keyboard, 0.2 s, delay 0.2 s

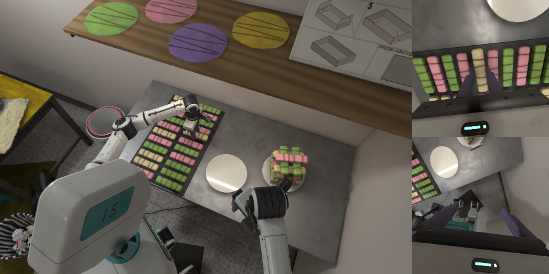R 107 763 142, 0 100 0, 60 0 -80, 128. L -89 1119 671, 0 100 0, -37 0 -93, 32. Base. Camera 1175, -3 86 50, 100 3 0

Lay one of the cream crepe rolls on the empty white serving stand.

L> d23 r2 s30 q12 x1
